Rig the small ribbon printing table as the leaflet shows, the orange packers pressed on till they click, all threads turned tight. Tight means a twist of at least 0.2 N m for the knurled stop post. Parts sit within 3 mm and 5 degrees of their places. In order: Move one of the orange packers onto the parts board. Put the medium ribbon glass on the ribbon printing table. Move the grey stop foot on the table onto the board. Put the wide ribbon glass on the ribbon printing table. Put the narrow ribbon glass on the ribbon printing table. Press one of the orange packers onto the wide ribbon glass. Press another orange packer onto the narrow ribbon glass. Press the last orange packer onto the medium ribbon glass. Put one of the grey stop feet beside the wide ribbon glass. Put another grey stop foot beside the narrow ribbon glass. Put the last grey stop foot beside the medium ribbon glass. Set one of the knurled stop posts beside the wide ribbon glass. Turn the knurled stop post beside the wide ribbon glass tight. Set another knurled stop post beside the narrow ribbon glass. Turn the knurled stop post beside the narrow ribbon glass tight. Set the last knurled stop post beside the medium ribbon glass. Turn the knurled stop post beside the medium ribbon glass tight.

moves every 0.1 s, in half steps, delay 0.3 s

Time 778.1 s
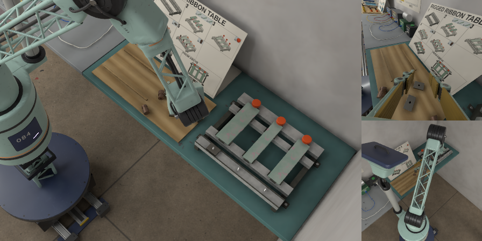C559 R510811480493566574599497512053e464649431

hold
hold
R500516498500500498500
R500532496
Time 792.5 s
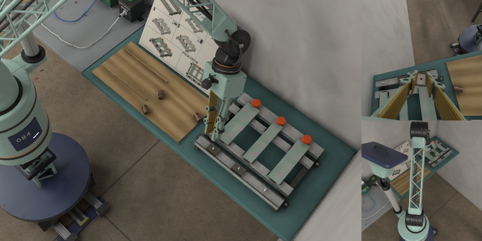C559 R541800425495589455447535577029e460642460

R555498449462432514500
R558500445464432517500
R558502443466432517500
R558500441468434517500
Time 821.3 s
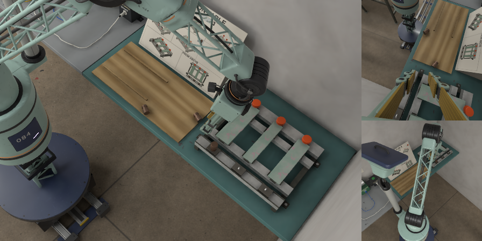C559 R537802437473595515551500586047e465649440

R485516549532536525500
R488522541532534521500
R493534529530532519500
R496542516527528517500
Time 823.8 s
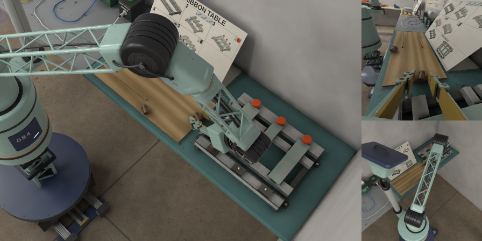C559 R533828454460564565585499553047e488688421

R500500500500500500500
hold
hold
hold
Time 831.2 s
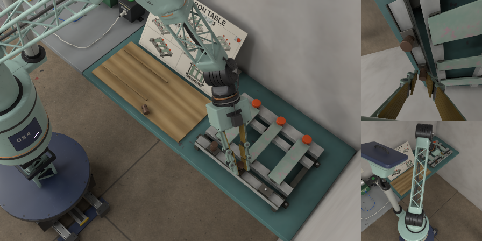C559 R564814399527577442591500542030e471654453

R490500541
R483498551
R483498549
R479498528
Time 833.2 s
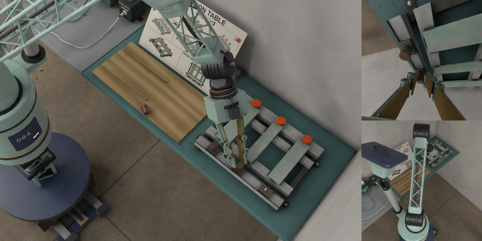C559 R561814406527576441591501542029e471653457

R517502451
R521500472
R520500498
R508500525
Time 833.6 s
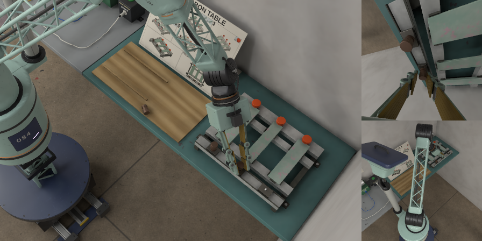C559 R564814399527577442591500542030e471654453

R490500541
R483498551
R483498549
R479498528
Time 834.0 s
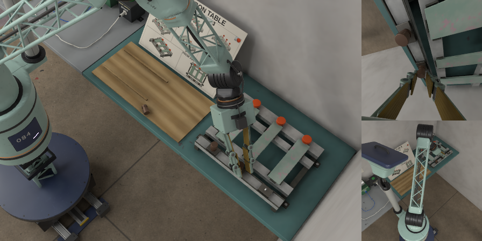C559 R565814399526577441591501541030e472655452

R480500502
R492500475
R510502459
R517502449
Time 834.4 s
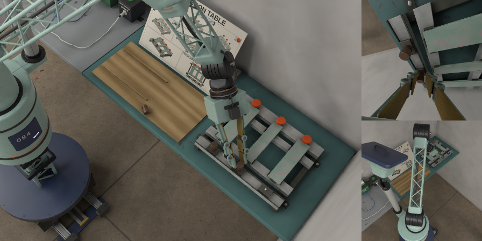C559 R561814406527576441591500542029e471653457

R517502451
R521500472
R520500498
R507500527
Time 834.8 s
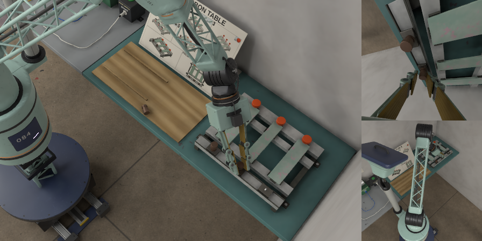C559 R564814399527577442591500542030e471654453

R490500541
R483498551
R483500549
R479500528
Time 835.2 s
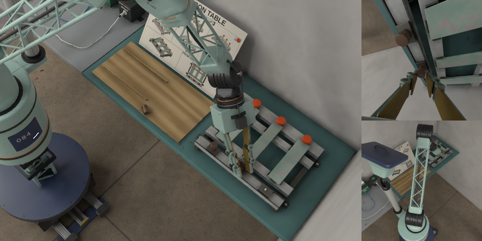C559 R565814399526577441591501541030e472655452

R480500502
R493500473
R510500459
R517500449
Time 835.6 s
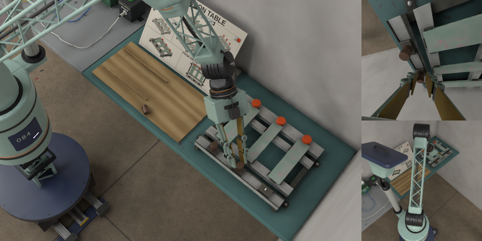C559 R561814407527576441591500542029e471653458

R517500451
R521500472
R520500496
R510502525
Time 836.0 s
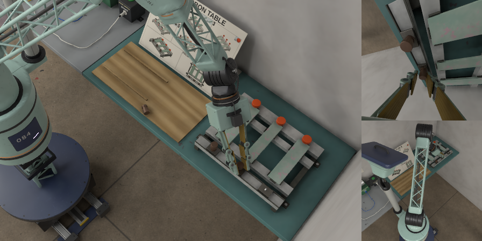C559 R564814399527577442591500542030e471654453

R490500541
R483498553
R483500553
R491498535
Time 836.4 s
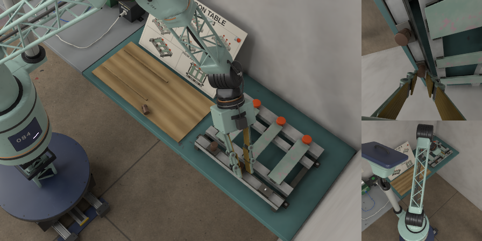C559 R566814398526577441591501541030e472655452

hold
hold
hold
R492500501
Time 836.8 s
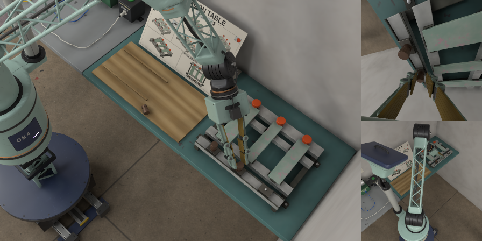C559 R562814406526576440591501541031e471654458

R482500494
R492498477
R510500459
R517500447
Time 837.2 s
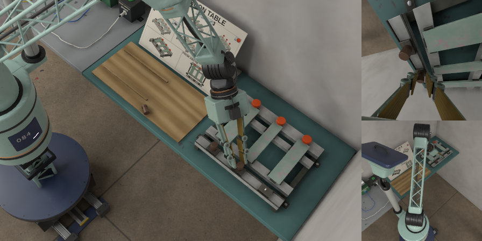C559 R561814406526576441591501541029e471653457

R517502447
R510502463
hold
hold
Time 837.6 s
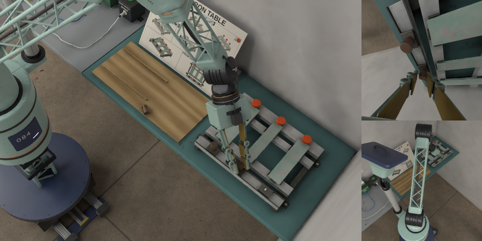C559 R564813400526576441591501542030e471654454

R497502494
R496502496500500500513
R498498504504500502500
R499494512509500507500
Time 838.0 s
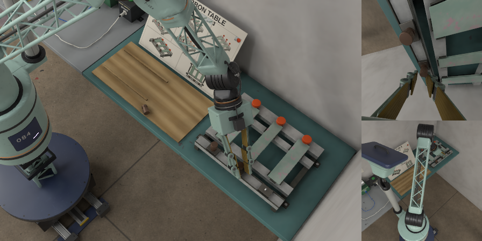C559 R565813396527577442591500542031e471654451

R499494514515500508500
R501496508519500508500
R500500502521500510500
R500498502521500510500
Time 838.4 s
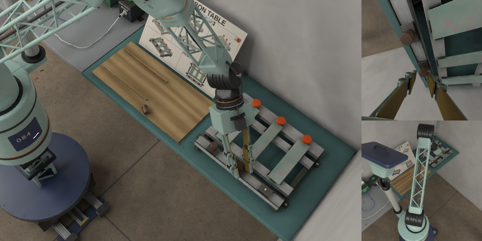C559 R565813398524580445591501541044e471654450

R500498502521500508500
R500498502521500508500
R498500500523500508500
R500498502523500508500
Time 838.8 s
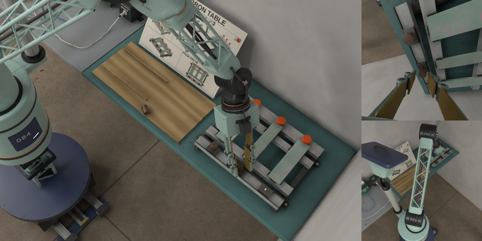C559 R564812399519588456591501541044e469652446

R500498500525500510500
R500498500527500513500
R500498500531500513500
R500498502533500513500
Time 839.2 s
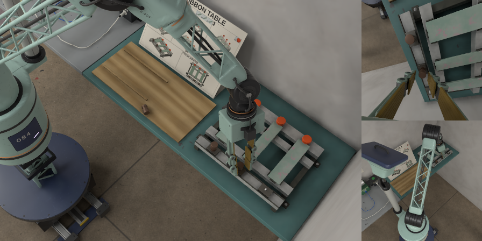C559 R564812399513595470591501541044e468652440

R500498504531500511500
R500498504527500509500
R498496502518500506500
hold
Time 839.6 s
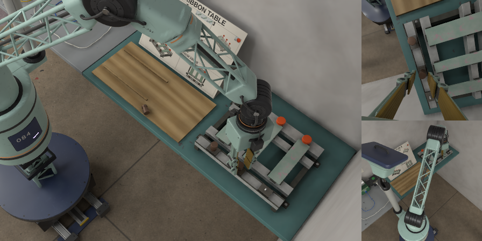C559 R564812400503599490591501541044e469656431

hold
R500500500
R500500500500500500467
R500500500500502500500
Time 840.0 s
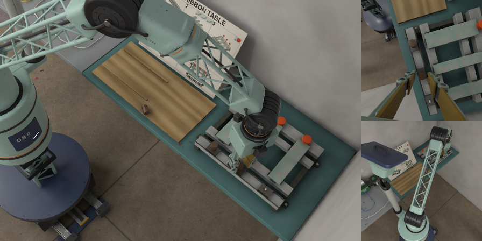C559 R564811400500600500591500541044e471659426

R500500500500508500500
R500500500500536500500
R500500500500566500500
R498500498500580500500
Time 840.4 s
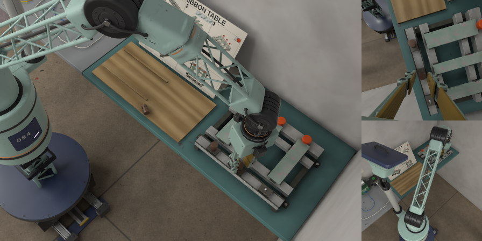C559 R564811400500600500592500540035e471659426

R500500500500584500500
R500500500500584500500
R500500500500584500500
R500500500500582500500
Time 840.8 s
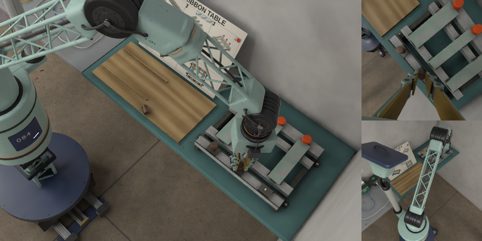C559 R564811400500600500600500494024e471659426

R500500500500582498500
R500500500500582500500
R500500500500584500500
R502500500500576500500
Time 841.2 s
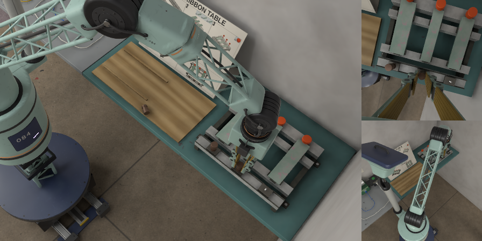C559 R564811400500600500578500437024e471659426

R500500498500556500500
R500500498500534500500
R500500498500522500500
R502500500498512500500
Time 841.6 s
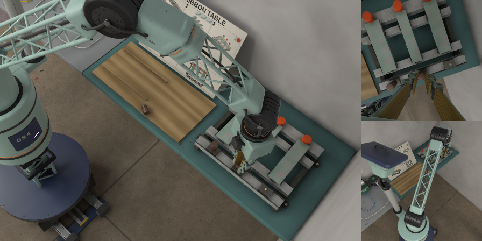C559 R564811400500600500532500405024e471659426

hold
hold
R502500498500500498514
hold
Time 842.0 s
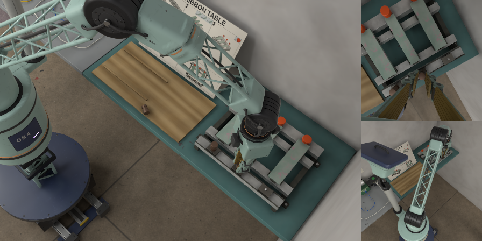C559 R564811400500600500518500402023e471659426

hold
R500500500500500500500
hold
hold
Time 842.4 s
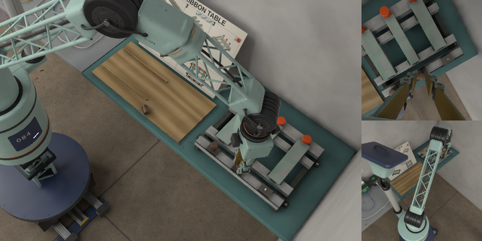C559 R564811400500600500518500402035e471659426

R500500500500498500497
R500500500500490500500
R500500500500464500500
R500500500500434500500
R500500500500420500500
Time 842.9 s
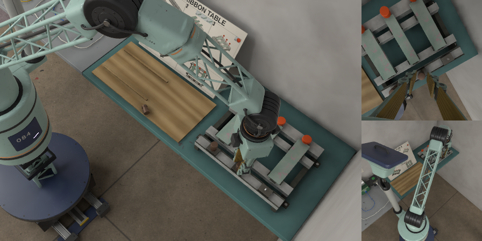C559 R564811400500600500518500402038e471659426

R500500500500418500500
R500500500500420500500
R500500500500420500500
R500500500500420500500
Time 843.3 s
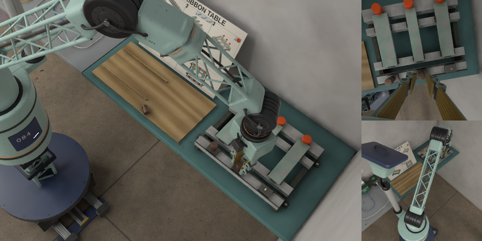C559 R564811400500600500557500418035e470659426

R500500500500418500500
R500500500500418500500
R500500500500420500500
R500500500500420500500
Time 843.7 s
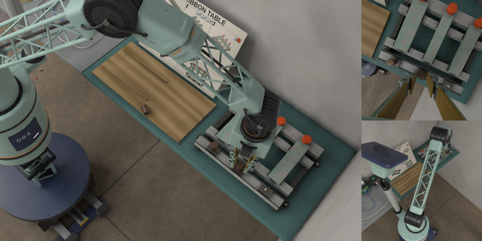C559 R564811400500600500594500465035e470659426

R500500500500420500500
R500500500500418500500
R500500500500418500500
R500500500500420500500
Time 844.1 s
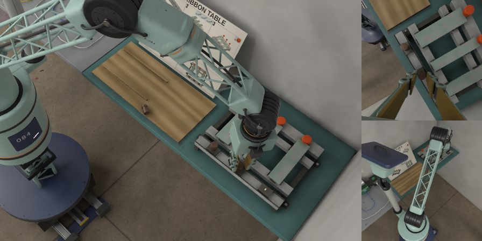C559 R564811400500600500597500525035e470659426

R500502500500420500500
R500502500500420500500
R500500500500420500500
R500498500500418500500
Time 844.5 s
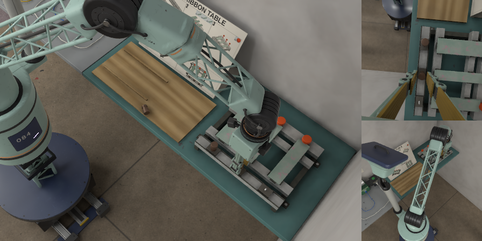C559 R564811400500600500565500576035e470659426

R500500500498418500500
R500500500498420500500
R500500500500420500500
R500500500500420500500
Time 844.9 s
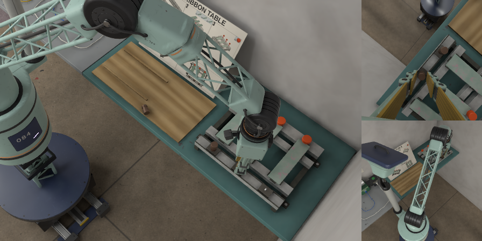C559 R564811400500600500509500600035e471659426

R500500500500420500500
R500500500500420500500
R500500498500418500500
R500500500500418500500
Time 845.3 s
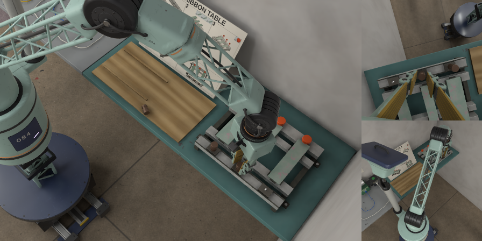C559 R564811400500600500450500587035e470659426

R500500500500420500500
R500500500500420500500
R500500500500420500500
R500500500500420500500
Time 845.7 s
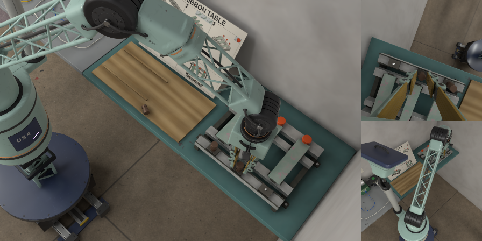C559 R564811400500600500409500542035e470659426

R500500500500418500500
R500500500500418500500
R500500500500420500500
R500500500500420500500
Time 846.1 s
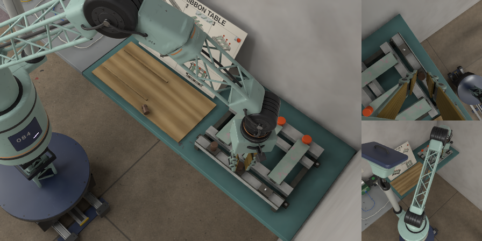C559 R564811400500600500401500483035e471659426

R500500500500420500500
R500500500500440500500
R500500500500474500500
hold
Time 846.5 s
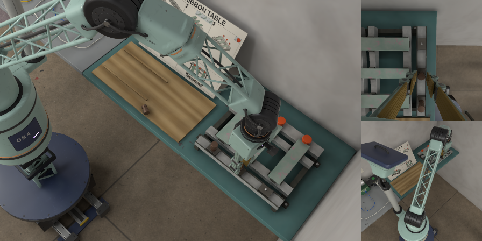C559 R564811400500600500429500429035e471659426

R500500500500500500500
hold
R500500500500500500476
R500498500500502500500
R500500500500504500500
R500500500500526500500
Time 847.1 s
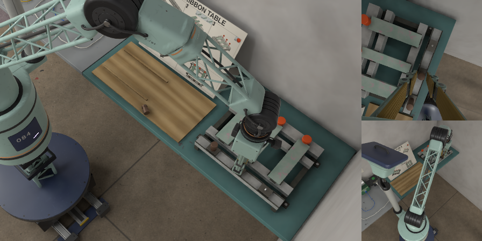C559 R564811400500600500451500413035e471659426

R498500498500558500500
R500500498500578500500
R500500498500584500500
R500500498500584500500
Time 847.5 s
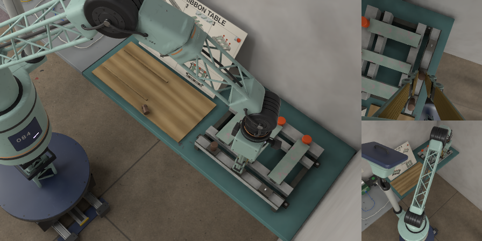C559 R564811400500600500445500417024e471659426

R498500500498584500500
R498500500498584502500
R498500500500584502500
R500502500500584500500
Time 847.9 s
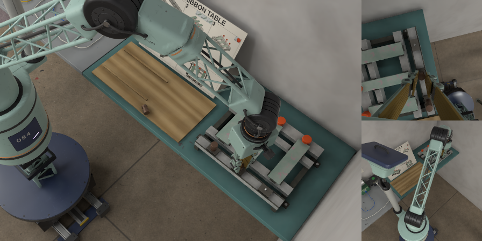C559 R564811400500600501408501462024e470659425

R500502500500584498500
R500500500500582500500
R500500500500584502500
R500500500500584500500
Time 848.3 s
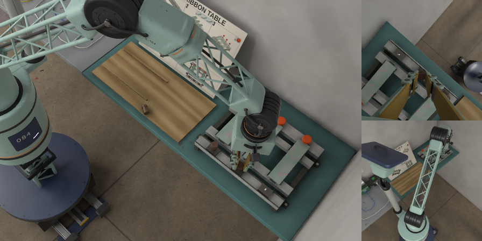C559 R564811400500600500403500523024e471659426

R502500500500584500500
R500500500500582500500
R502502500500584500500
R500502498500584500500
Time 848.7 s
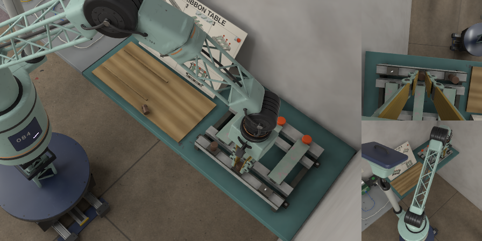C559 R564811400500600500434500575024e470659426

R500500498500584500500
R500500498500582500500
R502500498500582500500
R500500498500584500500
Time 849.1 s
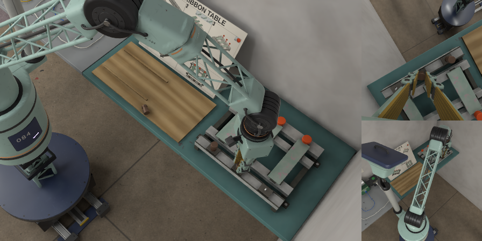C559 R564811400500600500490500599024e471659426

R500502498500584500500
R498500498498584500500
R498500498498584500500
R498500500500582500500
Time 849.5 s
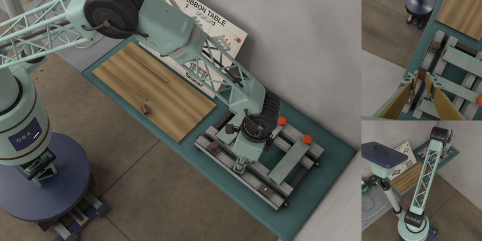C559 R564811400500600501549500587024e471659426

R500500498500584500500
R498500498500584500500
R498502500500582498500
R498500500500584498500
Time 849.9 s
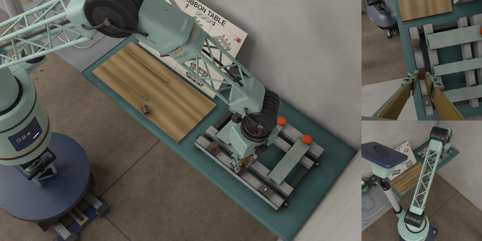C559 R564811400500600500591500542024e471659426

R500500500500584500500
R500502500500584502500
R500502500500582500500
R500500500500582498500
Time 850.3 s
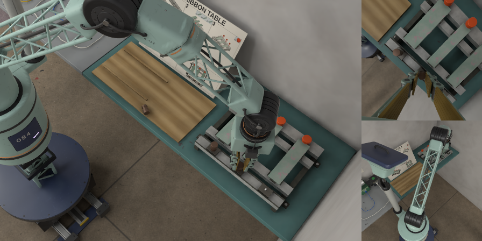C559 R564811400501600500598499482024e470659426

R500500500500584498500
R502500500500584500500
R502500500500584500500
R500500500500576500500
